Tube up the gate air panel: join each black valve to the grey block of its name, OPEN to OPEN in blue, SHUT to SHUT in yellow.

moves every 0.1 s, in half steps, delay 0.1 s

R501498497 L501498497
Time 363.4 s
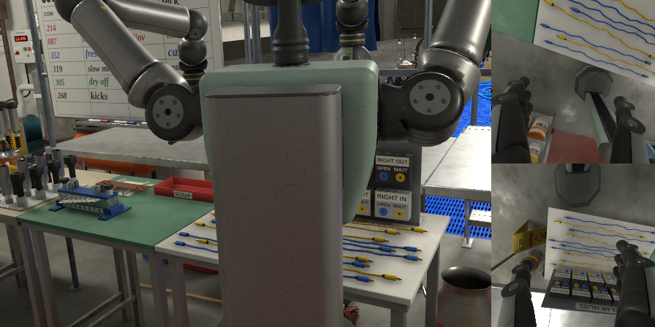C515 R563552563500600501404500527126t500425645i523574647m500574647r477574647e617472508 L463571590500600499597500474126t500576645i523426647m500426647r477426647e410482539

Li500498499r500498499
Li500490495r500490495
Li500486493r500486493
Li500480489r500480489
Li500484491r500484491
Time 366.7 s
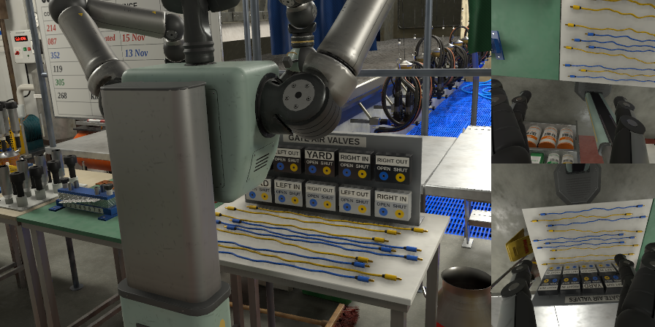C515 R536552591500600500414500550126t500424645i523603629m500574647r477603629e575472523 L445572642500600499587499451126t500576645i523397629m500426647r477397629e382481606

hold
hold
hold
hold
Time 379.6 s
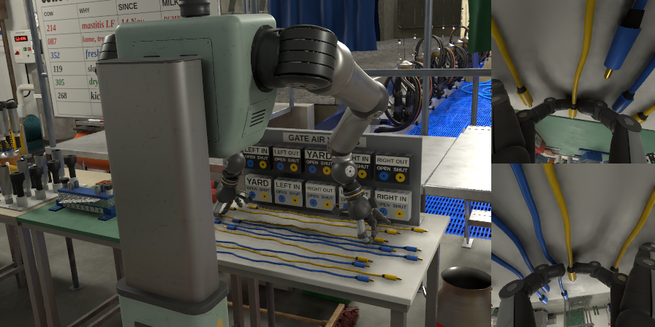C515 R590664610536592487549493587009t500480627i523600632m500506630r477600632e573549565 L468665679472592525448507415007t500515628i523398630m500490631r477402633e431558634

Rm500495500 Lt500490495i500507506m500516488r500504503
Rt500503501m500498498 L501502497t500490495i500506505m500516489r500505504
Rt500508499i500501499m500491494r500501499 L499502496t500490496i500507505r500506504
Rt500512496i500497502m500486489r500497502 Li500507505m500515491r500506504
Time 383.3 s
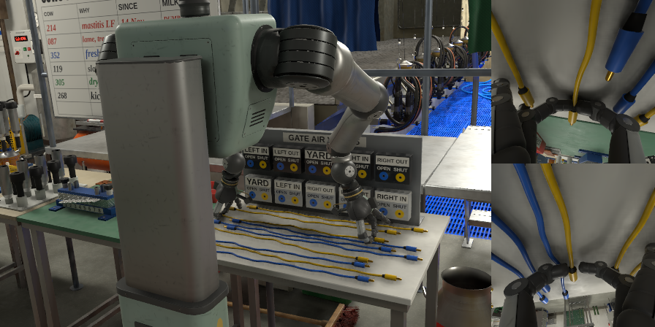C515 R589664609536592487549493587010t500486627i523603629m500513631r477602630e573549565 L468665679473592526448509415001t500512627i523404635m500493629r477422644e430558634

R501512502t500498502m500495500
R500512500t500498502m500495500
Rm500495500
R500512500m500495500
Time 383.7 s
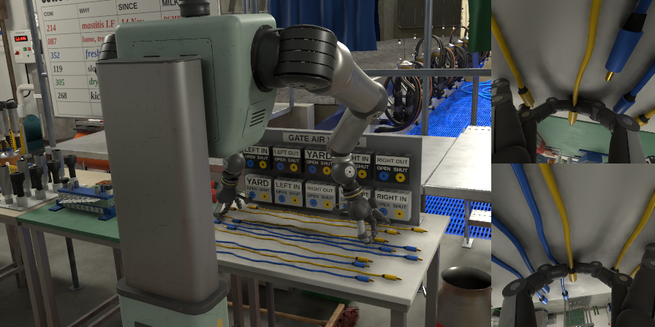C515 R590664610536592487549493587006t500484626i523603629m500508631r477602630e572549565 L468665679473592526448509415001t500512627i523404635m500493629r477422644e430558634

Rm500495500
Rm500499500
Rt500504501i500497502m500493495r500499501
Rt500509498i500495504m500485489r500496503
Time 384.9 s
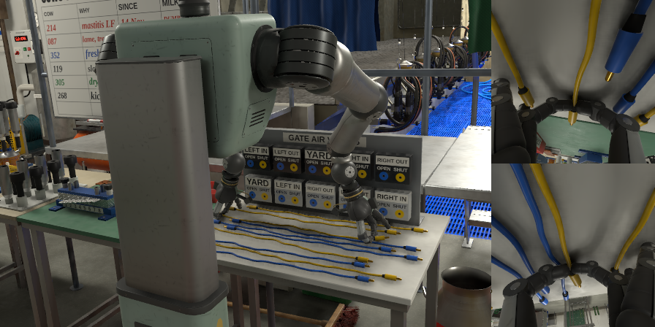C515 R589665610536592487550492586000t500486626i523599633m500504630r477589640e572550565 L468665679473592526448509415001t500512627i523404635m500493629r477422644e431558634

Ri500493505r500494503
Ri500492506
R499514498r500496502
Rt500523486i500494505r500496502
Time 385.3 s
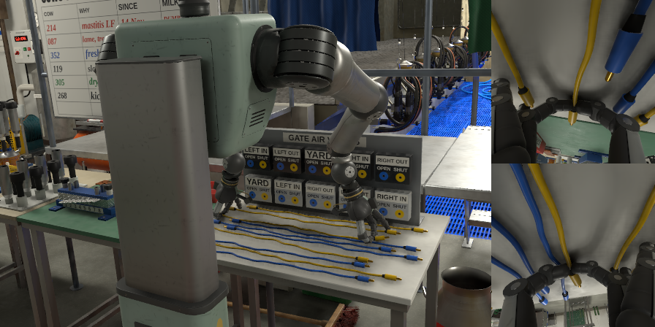C515 R589665610536592488550492586000t500486626i523598633m500504631r477582643e573550565 L468665679473592526448509415001t500512627i523404635m500493629r477422644e431558634

R499512498 L499502498
R499494496500498500500 L497486497499502503500
R498474494500496500500t500523485i500492506m500466465r500498501 L498464494498506501500
R498454488501488502500t500523484i500492505r500498501 L503440489498514501500i500507504m500532472r500501501
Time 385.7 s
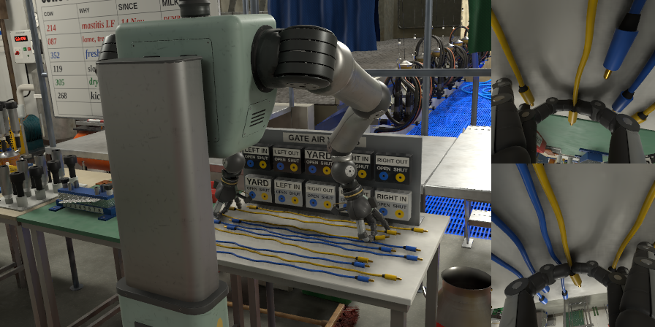C515 R589663610536592488548492587000t500487628i523593637m500505632r477579645e575547564 L468662679473593526447508416001t500512627i523409638m500493629r477422644e428557635

R496438482501478502500t500522484m500465465 L507424481497522499500t500482488i500507504m500528477r500504502
R497440476501470502500t500519487i500494504m500468470r500497501 L510422472499528498500t500485491i500507504m500524482r500505502
R497452476501466504500t500517490i500493504m500472476r500495502e543450478 L516426470499534498500t500486492i500507504m500523484
R498460480501464504500t500514492i500493504m500476481e540454475 L521434472497536499500t500484489i500506503m500526480r500501500e476454516
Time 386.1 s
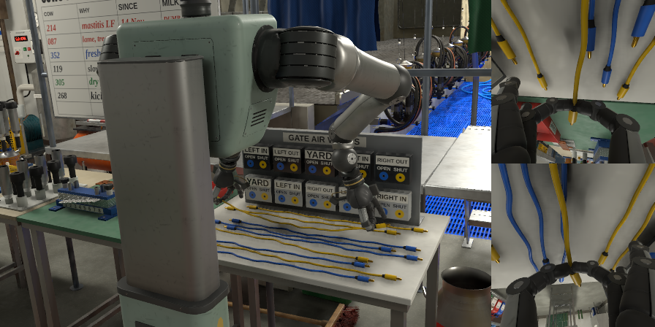C515 R589651606536593497529492595000t500488629i523586642m500505633r477576646e587536558 L470646674480593531430509429001t500512628i523417643m500493630r477426646e418550638

R497462484501464504500t500512493i500497502m500478483e537460471 L523438474497536497500t500481487i500503502m500528476r500498499e486440521
R496466489501464504500t500513492i500498501r500500499 L526442475497534497500i500502501m500529476e492438519
R496466493503464503500i500499500r500502499 L528444474497536497500t500484490i500502501m500525481r500499500e497440516
R492468496503464503500i500502499m500477482 L532446475497536497500t500483489i500500499m500526480r500499500e499450511
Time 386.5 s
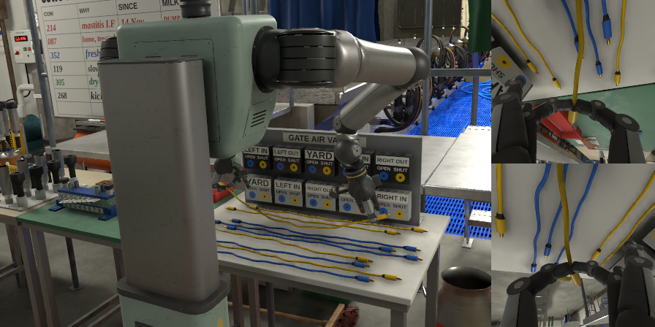C515 R588643605533594508502491600000t500487629i523581644m500505633r477574646e595528552 L476633670491594533414509450001t500512628i523420645m500493630r477425646e415537642

R491472499501464504500i500501499r500503499 L534448475497536499500t500486491i500500499m500523483
R491474505501464504500i500499500 L539452477497534499500i500501500
R490476509501464504500i500500499 L542456480499536496500t500489493i500504502m500519487
R489478512503464503500i500499500 L545462482499536496500i500503501
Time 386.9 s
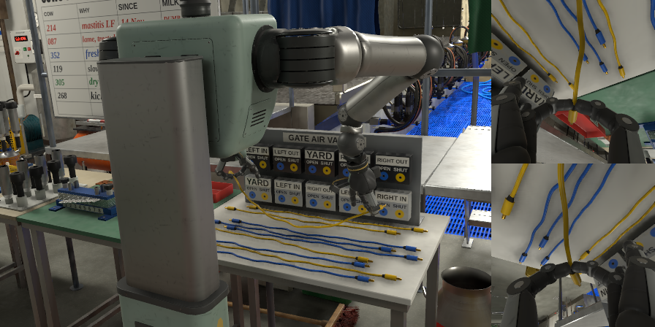C515 R586638606527595517475490596000t500487629i523581644m500505633r477577646e599522547 L484623665502595533404510475001t500512628i523422645m500493631r477424646e414530643

R488480514503464503500i500497501 L546464481499534496500r500499500
R486484517503464503500i500495502e514500479 L550468480497534497500i500499500m500519487
R485486519501464504500e511508482 L554472479497536497500
R483490520501464504500e506500492 L556478478499536496500
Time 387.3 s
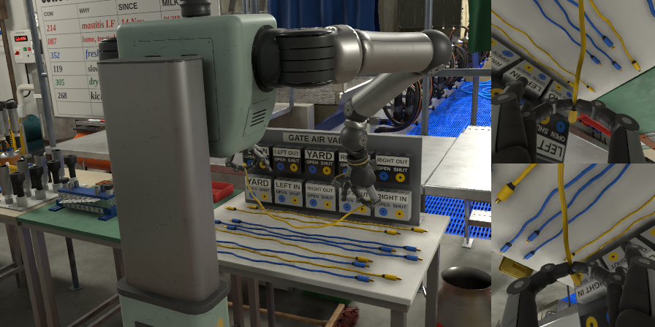C515 R583634610519595525451488586000t500487629i523578645m500505633r477577645e602521542 L496616661512595529401512501001t500512629i523422645m500493631r477423646e416528644

R483492524503464503500e498496501 L558484479499536496500
R482500529503464503500e497500505 L562490482499536496500
R483510533503464503500e490508514 L565498488499534496500
R487534538501466504500e486522521 L567512493499532496500
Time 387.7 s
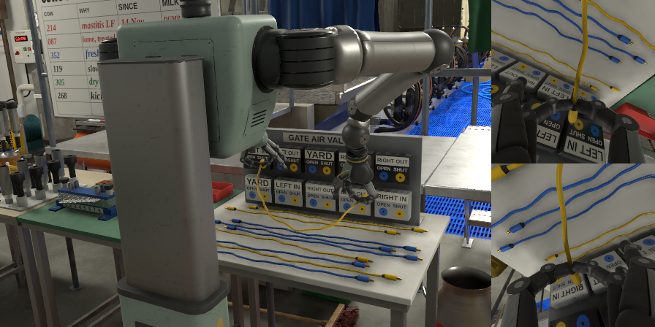C515 R579635617510595530429485569000t500487629i523577645m500505633r477577645e602521543 L509615658521595523405515527001t500512629i523422646m500493631r477423646e422527644

R489556545501466504500e477546528 L571526498499534496500e551524496
R493572544503472503500t500514491m500476480e473566527 L563536505499528498500e551530494
R498572539503480503500t500516489m500473476 L547538510499518498500t500487492i500500499m500521485r500499500
R498560528503486501500t500518487m500470472 L534532508499514498500
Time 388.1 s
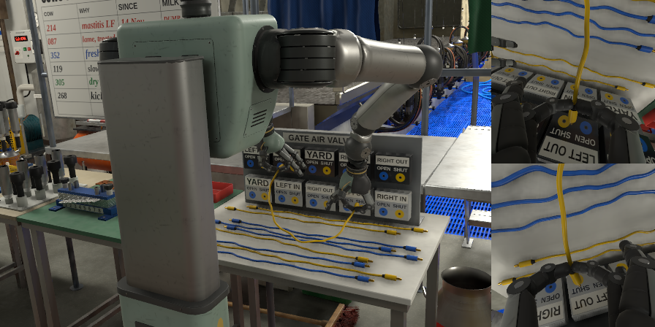C515 R578649626501595532417483553000t500488629i523577645m500505633r477577645e596532549 L523622659527595517412517545001t500512629i523422646m500493631r477423646e432532643

R500542519502492499500t500520485m500468468 L522522503499510498500t500488493m500519487r500501500
R499520509502496499500 L511508501r500500499
Rt500517488i500497501m500471474r500497501 L502502499
Rt500514491i500496502m500475480r500496501 Lr500499500
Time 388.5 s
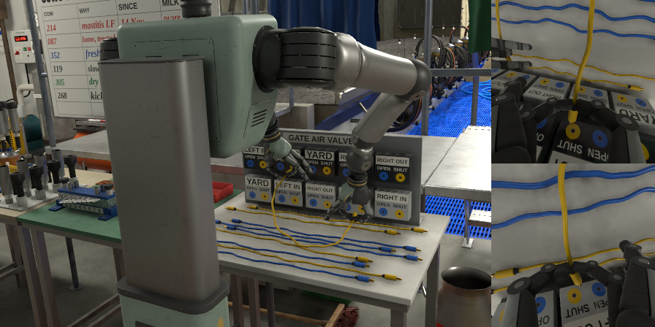C515 R578655629499595532415483549000t500488629i523577645m500505633r477577646e593536551 L527625659528595515415517549001t500512629i523422645m500493631r477423645e435534642

Rt500512493i500498501m500477483r500498501
Ri500501500r500501500
hold
L497498499
Rt500513492i500501499r500502499 L496500499
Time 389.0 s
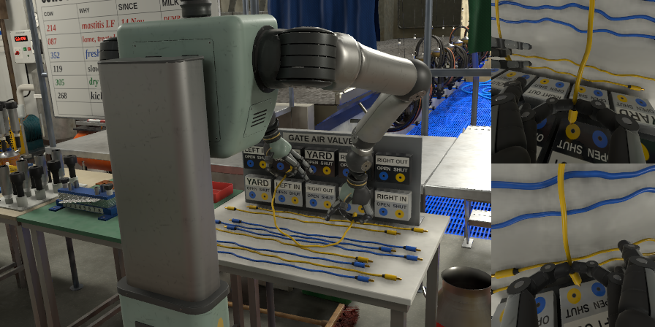C515 R578655629499595532415483549000t500487630i523576646m500505634r477576646e593536551 L527625660528595515415518549001t500512629i523422645m500493631r477422646e435534642

R499498498
hold
hold
R507498508500508500500 L502496508
R516498518500516500500 L505496515502502499500
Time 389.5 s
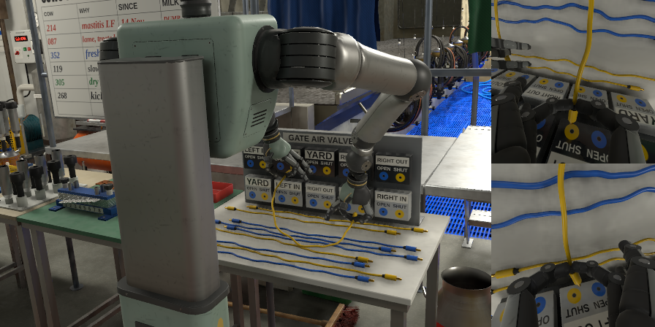C515 R578655629500595532415483550000t500487629i523577645m500505634r477577645e593537551 L527626660528595515415517549001t500512629i523422645m500493631r477422646e435534642

R520498523500520500500 L506496519
R519500519500518500500 L506496519500502500500
R514498517500510500500 L507496517
R508498512 L508496512
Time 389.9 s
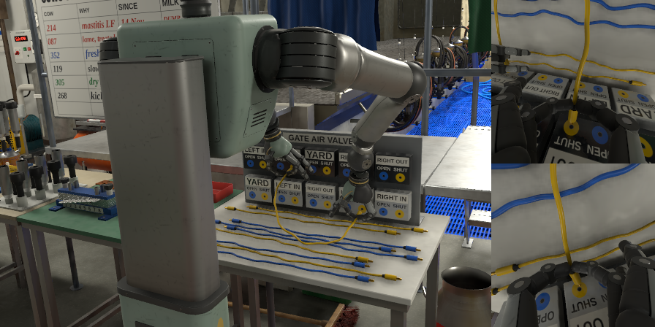C515 R582656634504595532422482561000t500487629i523577645m500505634r477577645e590539554 L528625665528595515415517550001t500512629i523422645m500493631r477422646e437534642

R508496512 L508496512
R508496512 L507496515
Rt500514491i500501500m500476480
Rt500517489m500473476 Lt500486491m500522484
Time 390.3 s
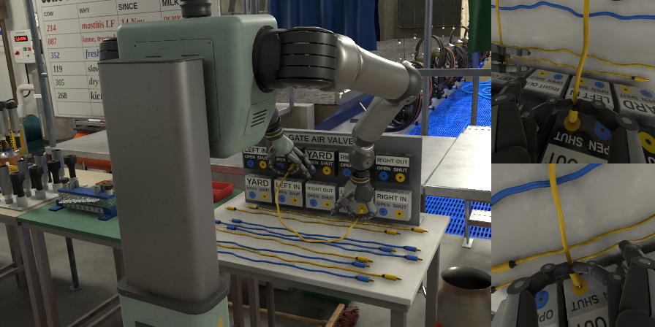C515 R584656636503595531423483561000t500487630i523577645m500505634r477577645e589539555 L530625667528595515415517550001t500512629i523422645m500493631r477422646e439534642

R505494509t500519487m500470472 L503498503t500484489m500525480
Rt500521485m500467468 L503498503t500482487m500528477
Rt500523482m500465463 Lt500480485m500530473
Rt500524480m500464459 Lt500478483m500532469
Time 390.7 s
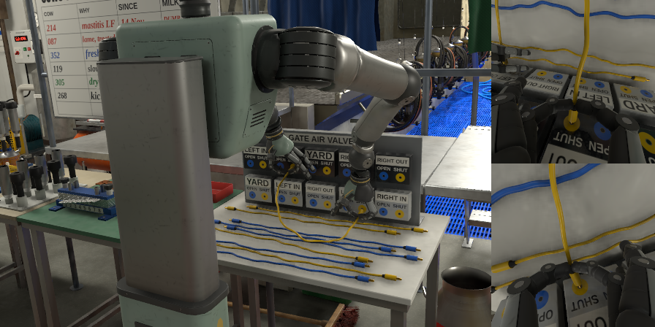C515 R584656636504595531423483561000t500488629i523578645m500505634r477577645e589540555 L530625667528595515415517550001t500512629i523422645m500493631r477422646e439534642

Lt500477482m500533467
hold
Rm500463459
hold
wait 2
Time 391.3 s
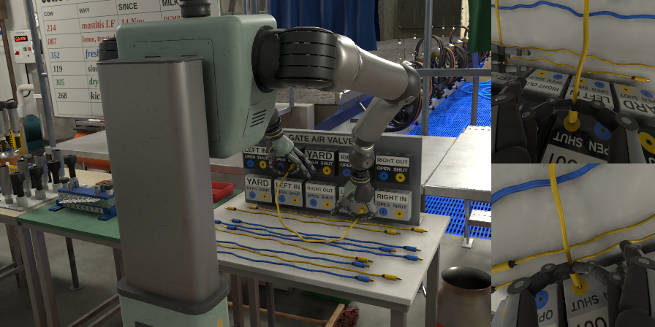C515 R584656636504595531423483561000t500488629i523578645m500505634r477577645e589540555 L530625667528595515415517550000t500511628i523422645m500493631r477422646e439534642

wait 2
R504488511 L504492505
R504482513 L504488507
R505480517 L506486511
R506482519 L508486512
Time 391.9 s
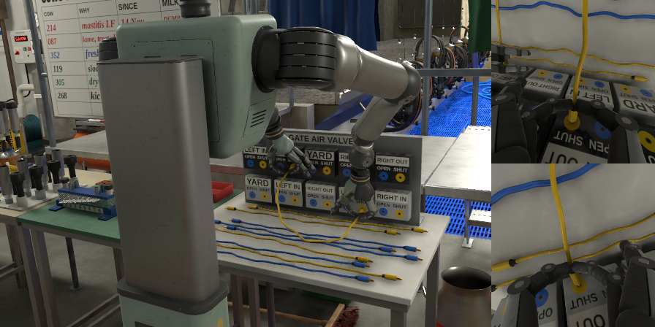C515 R584654637504595531423483561000t500488630i523578645m500505634r477577645e589539556 L530624667528595515415517550000t500511628i523422645m500493631r477422646e440533642

R505488515 L509488514
R507490517 L506492511
hold
hold
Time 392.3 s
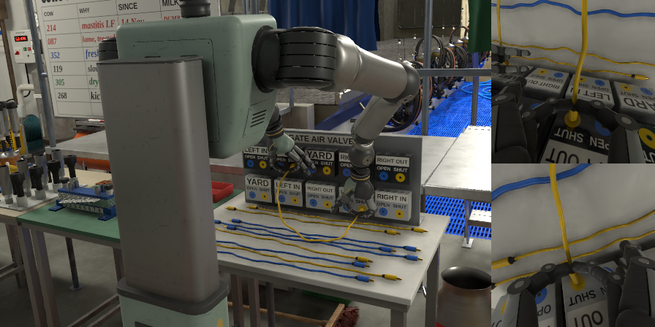C515 R584654637503595531423483561000t500488630i523578645m500505634r477577645e588539556 L530624668528595514415517550001t500511629i523422645m500493631r477422646e441533642

hold
hold
hold
hold
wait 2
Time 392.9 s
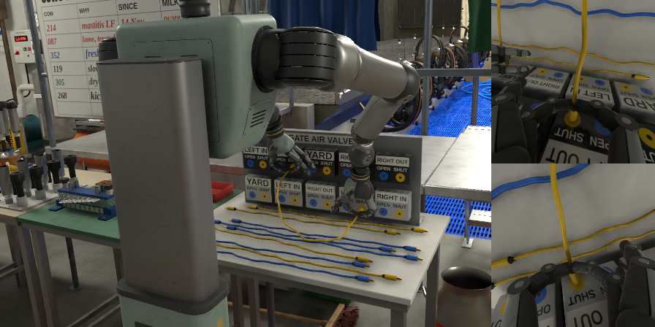C515 R584654637503595531423483561000t500488630i523578645m500505634r477577645e588539556 L530624668528595514415517550001t500511629i523422645m500493631r477422646e441533642

hold
hold
R508488518 L507490517
R512486524 L509490522
